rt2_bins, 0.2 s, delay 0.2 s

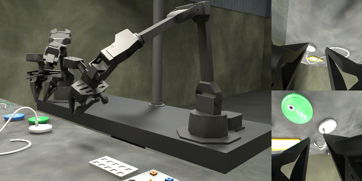R 448 10 99, 45 30 -84, -48 87 5, 31. L 448 252 90, 18 -55 -81, 93 38 -5, 40. Camera 905 973 278, -69 -71 -14, -71 70 1

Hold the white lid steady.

0 136 137 121 132 118 136 135 136 99 123 121 120 111 100
